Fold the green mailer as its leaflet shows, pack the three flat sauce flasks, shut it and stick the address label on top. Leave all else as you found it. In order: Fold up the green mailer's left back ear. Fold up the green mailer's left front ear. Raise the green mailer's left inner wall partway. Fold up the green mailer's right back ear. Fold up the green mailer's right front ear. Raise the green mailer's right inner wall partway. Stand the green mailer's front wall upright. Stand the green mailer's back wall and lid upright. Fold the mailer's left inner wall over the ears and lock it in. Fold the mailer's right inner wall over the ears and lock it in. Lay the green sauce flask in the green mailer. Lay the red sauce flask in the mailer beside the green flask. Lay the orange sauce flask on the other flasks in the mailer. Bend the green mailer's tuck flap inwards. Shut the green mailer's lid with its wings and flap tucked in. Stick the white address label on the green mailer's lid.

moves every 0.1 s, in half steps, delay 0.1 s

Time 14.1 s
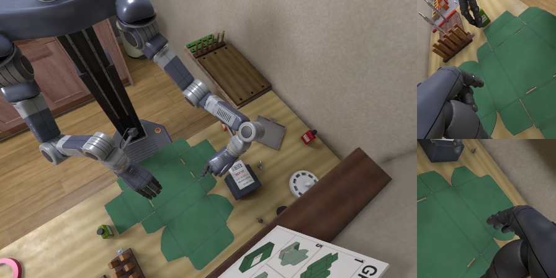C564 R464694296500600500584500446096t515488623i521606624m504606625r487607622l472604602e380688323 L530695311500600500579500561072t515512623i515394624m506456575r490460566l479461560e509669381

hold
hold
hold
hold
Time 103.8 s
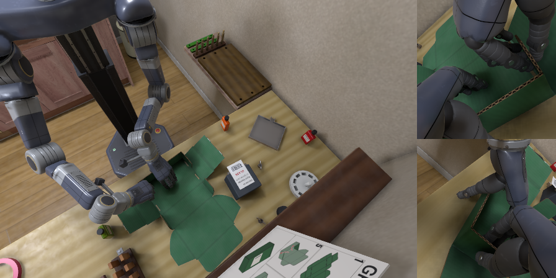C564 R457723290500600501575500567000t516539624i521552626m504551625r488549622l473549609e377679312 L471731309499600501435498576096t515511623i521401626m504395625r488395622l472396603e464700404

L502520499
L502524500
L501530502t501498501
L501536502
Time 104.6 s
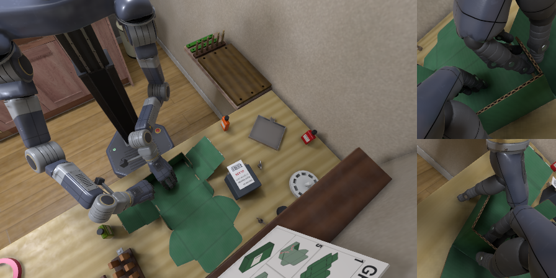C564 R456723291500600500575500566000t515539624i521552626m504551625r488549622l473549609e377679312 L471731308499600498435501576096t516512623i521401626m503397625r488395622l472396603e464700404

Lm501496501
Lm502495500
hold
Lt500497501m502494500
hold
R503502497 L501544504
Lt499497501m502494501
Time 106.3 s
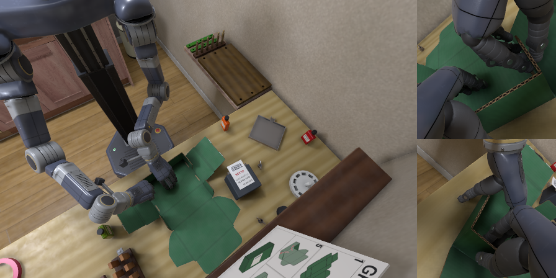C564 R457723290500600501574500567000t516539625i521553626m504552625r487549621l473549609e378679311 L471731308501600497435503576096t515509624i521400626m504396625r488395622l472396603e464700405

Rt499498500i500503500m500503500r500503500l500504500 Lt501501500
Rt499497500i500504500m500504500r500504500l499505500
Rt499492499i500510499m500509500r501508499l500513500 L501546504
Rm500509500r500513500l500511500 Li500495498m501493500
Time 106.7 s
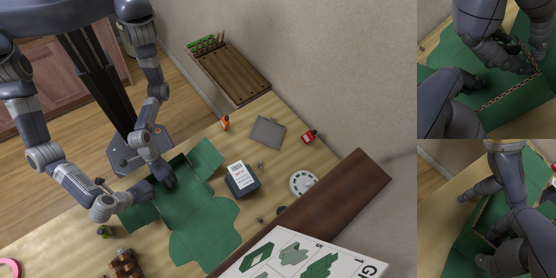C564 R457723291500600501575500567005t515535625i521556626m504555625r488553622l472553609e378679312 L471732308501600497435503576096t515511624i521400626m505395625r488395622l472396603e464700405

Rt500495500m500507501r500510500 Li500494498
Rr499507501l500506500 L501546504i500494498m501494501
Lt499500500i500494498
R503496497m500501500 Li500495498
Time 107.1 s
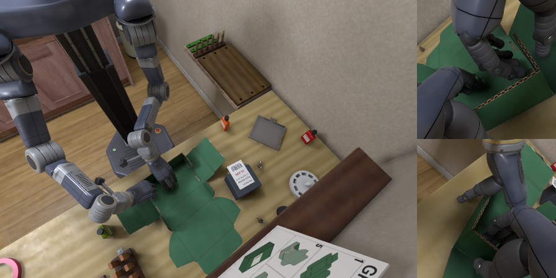C564 R457723290500600500575500567020t515529624i521564625m504564625r488564622l472565609e378679312 L471732308502600497435504576096t516511624i521397625m504393624r488395622l472396603e464700405

R500484500 L502546507i500499500m501496502
R500468500l500501500 Lm501497502
R501452496
R514450483500500500500 Lm500498502
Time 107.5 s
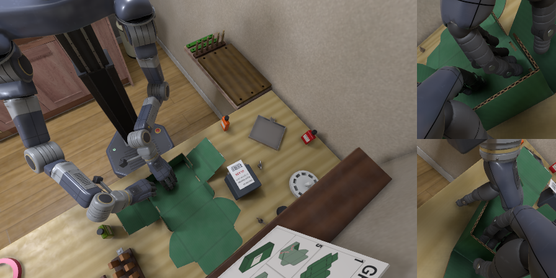C564 R456717291500600500575500567020t515529625i521564625m504564625r487565622l472567609e377678311 L471732308502600496435504576096t515511623i521395625m504393625r488395622l472396603e464700405

R533464465497502497500 L502548507
R551480444495502497500 Lm500499502
R563490427493502494500
R568494424493502494500 Lm500500502
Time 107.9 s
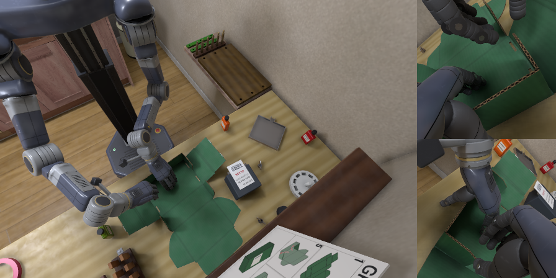C564 R463710282502600497575500566020t515529625i521564625m504564625r487565622l472567609e386669305 L471732308502600496435505576096t515511623i521395624m504393625r488395622l472396603e464700406

R565496427493502494500 L502548507
R560500432493502494500
R552504441493504494500 Lm501500502
R534504461493504494500
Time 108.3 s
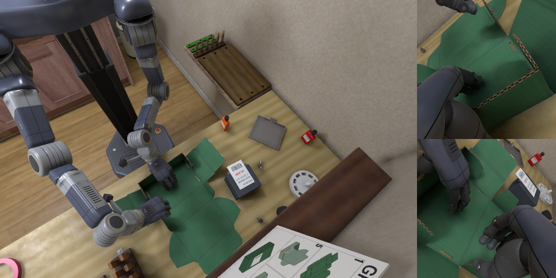C564 R476708268506600493576500565020t515529625i521564625m504564625r487565622l472567609e404650304 L471732308502600496435505576096t515511623i521395624m504394625r488395622l472396603e463700406

R515504481 Lm501501502
R504506491 Lm500501502
hold
Lt500498500
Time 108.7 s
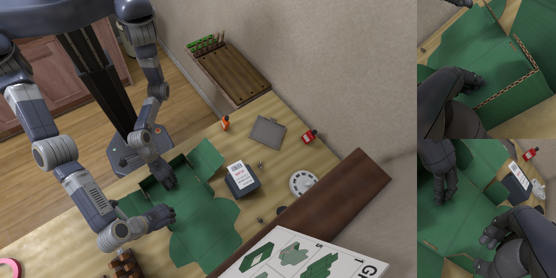C564 R479708265509599490577500564020t515529625i521564625m504564625r487565622l472567609e406647304 L471732307502600496435505576096t515512623i521395624m504394625r488395622l472396603e464700406

Lm500502502
hold
hold
R501506494 Lt500497501
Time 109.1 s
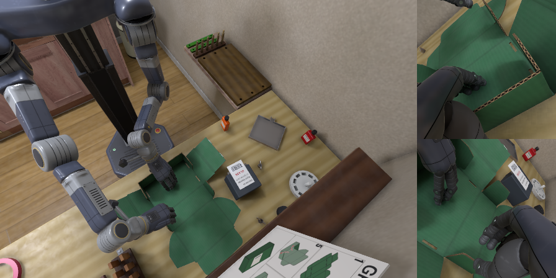C564 R479708265508599490577500564020t515529625i521564625m504564625r487565622l472567609e406647304 L471732307502600496435505576096t515512623i521395624m504394625r488395622l472396603e464700406

Lt500496501
Lm501503503
Lt500495501
hold
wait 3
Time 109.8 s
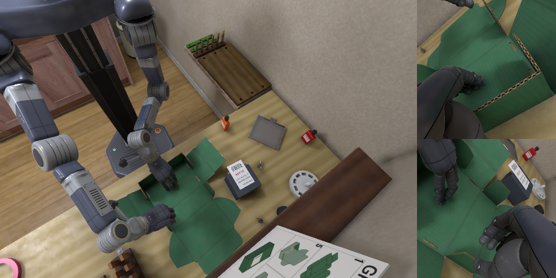C564 R479709264508599490577500563020t515529625i521564625m504564625r487565622l472567609e406647304 L472732307502600496435505576096t515509623i521395624m504394625r488395622l472396603e464700405

Lm500504503
hold
hold
hold
hold
Lm500505503
hold
hold
hold
Lm501505503
hold
hold
hold
hold
hold
Lm500506503
hold
hold
hold
hold
hold
Lm501506503
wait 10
Lm500507502
hold
R499504496 L498548510 B501500501
R493504496 L491548510 B502500503
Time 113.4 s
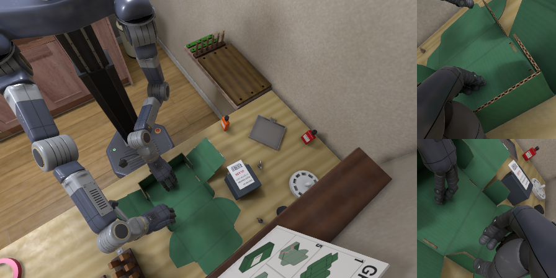C564 R479709264509599490577500564020t515529625i521564625m504564625r487565622l472567609e406648304 L472732307502600496435505576096t515509623i521395624m504395625r488395622l472396603e464700405

R484504498500502500500 L485548511515502508500m500507503 B504500506
R477504501502504500500 L478548513515504508500 B506499510
R471504499502506500500 L474548514515506508500 B509499512
R467504498500506500500 L470548513515506508500t500498500 B510499514
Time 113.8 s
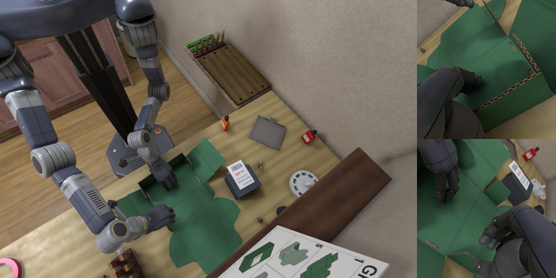C564 R478708264509599490577500563020t515529625i521564625m504564625r487565622l472567609e401657300 L471732307502600496435505576096t515508623i521395624m504394625r488395622l472396603e464700405

R463504499500506502500e446536493 L468548515515506508500 B510500515
R463504499501506502500 L468548515514506510500m501507504 B510500516
R463504501502506500500 L468548515515506508500 B511499515
R465504500500506500500 L470548515515504508500 B510499514
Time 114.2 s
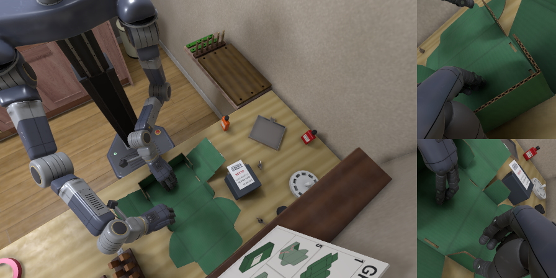C564 R478709264508599490577500563020t515529625i521564625m504564625r487565622l472567609e397665295 L472732307502600496435505576096t515508623i521395624m504395625r488395622l472396603e466700405

R469504499500504500500 L472550514514504510500m501507503 B509500513
R478504499502504500500 L476550513514504510500 B507500511
R485502501 L482550514t501498501 B505499507
R492502498 B503500504
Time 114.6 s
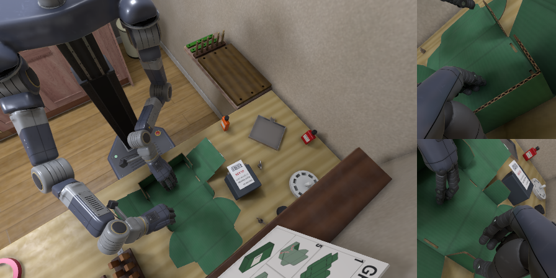C564 R479709264508599490577500564020t515529625i521564625m504564625r487565622l472567609e396669293 L472732307502600495435505576096t515508623i521395624m504396625r488395622l472396603e467700405

hold
R500502498 L495550511m501506503
hold
hold
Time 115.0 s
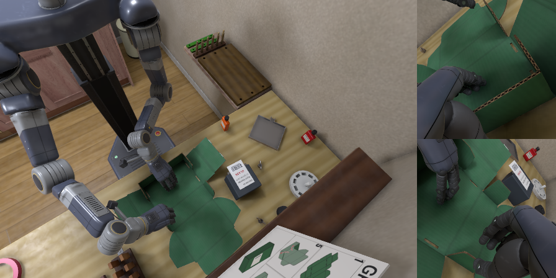C564 R478709264508599490577500564020t515529625i521564625m504564625r487565622l472567609e396669292 L472732307502600496435505576096t515508623i521395624m504395625r488395622l472396603e467700405

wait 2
L497550512514502510500
Lt502499500
hold
Lm501506503
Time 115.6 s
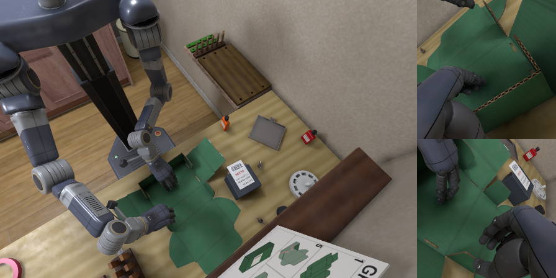C564 R478709264508599490577500564020t515529625i521564625m504564625r487565622l472567609e396669292 L472732307502600496435505576096t516508623i521395624m504395625r488395622l472396603e467700405

hold
Lt501499500
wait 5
Lt501498501m501506503
hold
hold
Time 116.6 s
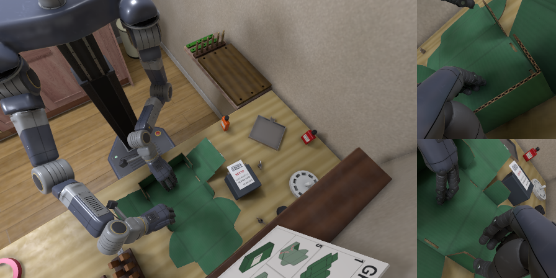C564 R478709264508599490577500564020t515529625i521564625m504564625r487565622l472567609e396669292 L472732307503600496435505576096t516508623i521395624m504395625r488395622l472396603e467700405

hold
Lt500499500
hold
hold
Lm501505502
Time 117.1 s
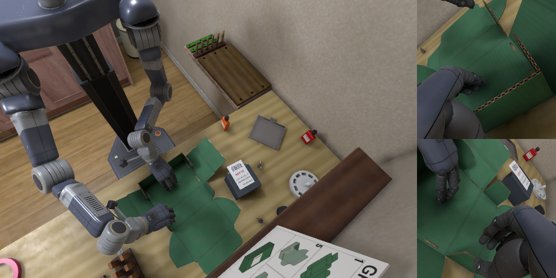C564 R478709264508599490577500564020t515529625i521564625m504564625r487565622l472567609e396669292 L472732307502600496435505576096t516508623i521395624m504395625r488395622l472396603e467700405

hold
hold
hold
hold
Lm501506503
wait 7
Lt500498501m501506504
hold
hold
Lt500499500
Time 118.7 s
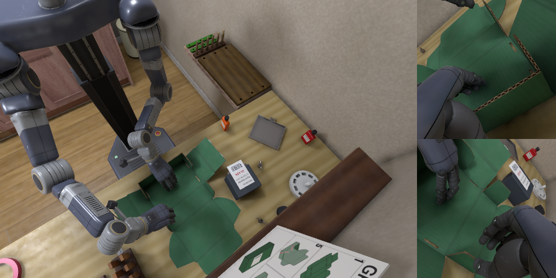C564 R478709264508599490577500564020t515529625i521564625m504564625r487565622l472567609e396669292 L472732307502600496435505576096t515508624i521395624m504395625r488395622l472396603e467700405

hold
hold
hold
R513514481500502500500
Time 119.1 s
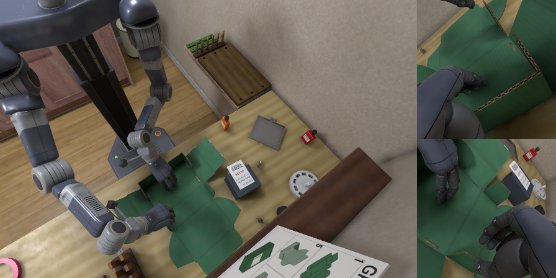C564 R478709264508599490577500564020t515529625i521564625m504564625r487565622l472567609e396669292 L472732307503600496435505576096t515508623i521395624m504395625r488395622l472396603e467700405

R523526466498502500500 Lm501506503
R519536472
R510542486
R506546491
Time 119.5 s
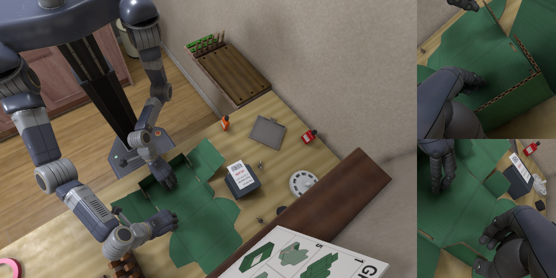C564 R481715260508599490577500563020t515529625i521564625m504564625r487565622l472567609e400667292 L472732307503600496435505576096t516507623i521395624m504395626r488395622l472396603e467700405

R506544493
R506536493
R503526495
R503514497 Lm501506502
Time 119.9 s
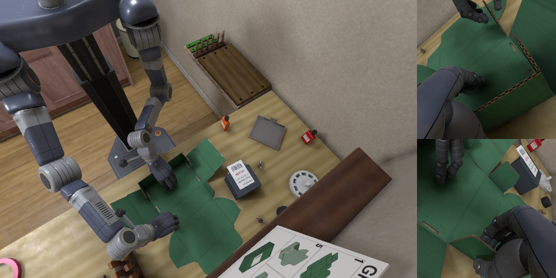C564 R482722259509599489578500563020t515529625i521564625m504564625r487565622l472567609e402667293 L472732307503600496435505576096t516507623i521395624m504395626r488395622l472396603e467700405

hold
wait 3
R502502499
Lm501507503
hold
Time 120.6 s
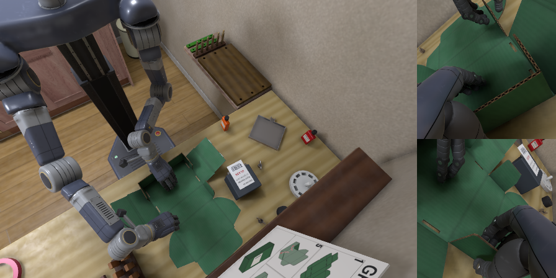C564 R482723259509599489577500563020t515529625i521564625m504564625r487565622l472567609e402667294 L472732307502600496435504576096t515507623i521395624m504395625r488395622l472396603e467700405

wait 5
Rt500506500i500496500m500495500r500494500l500495500
Lm502507504
Rt500506500i500496500m500495500r500494500l500494500
Rt500505500i500496500m500495500r500494500l500494500
Rt500505500i500496500m500495500r500494500l500494500 Lt500499500
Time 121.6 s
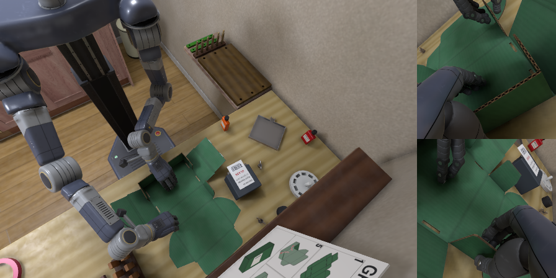C564 R482723259509599489577500563010t515535625i521560625m504559625r487559622l472561609e402667294 L472732307502600496435505576096t516508623i521395624m504395625r488395622l472396603e467700405

Rt500505500i500496500m500495500r500494500l501494500
Rt500505500i500495500m500495500r500495500l501495500
Rt500501500i500495500m500495500r500499499
Ri500495500m500499499 Lm501507503
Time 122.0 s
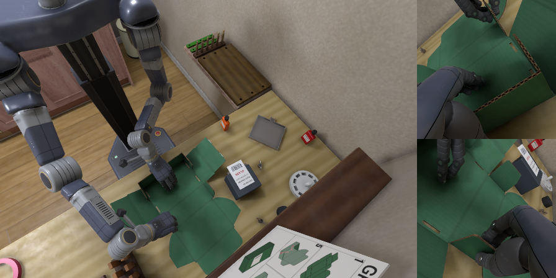C564 R482723259509599489577500563001t515538625i521555625m504554626r487553623l473554609e402667294 L472732307503600496435505576096t516508623i521395624m504395625r488395622l472396603e467700405

Rt500509497i500498499m500498499r500498499l500497500 L498550510514500510500
Rt502522492i499493497m500496498r501498499
Rt503532486i499488494m500492496r501497499
Rt504533484i499485493m501491495r501495498
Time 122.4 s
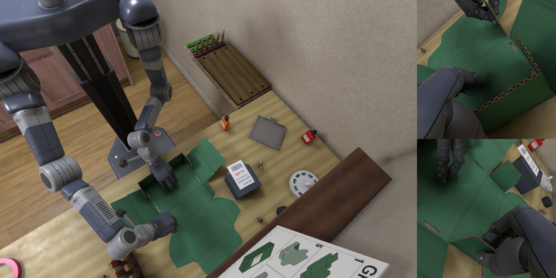C564 R482723259509599489577500563000t515540625i521553625m504553626r487553622l472551610e402667294 L472732307503600496435505576096t515508623i521395624m504395625r488395622l472396603e467700405

Rm501490495l500499500 Lt500498501
R502502499
R500500500
R497496503 Lt500498500
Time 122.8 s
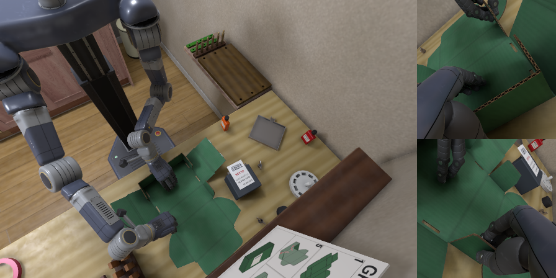C564 R482723259509599489577500563000t515541625i523553625m504553626r487553622l472550610e402667294 L472732307503600496435505576096t515508623i521395624m504396625r488395622l472396603e467700405

R494492507
R491490512
R488488516
R485490519495502495500
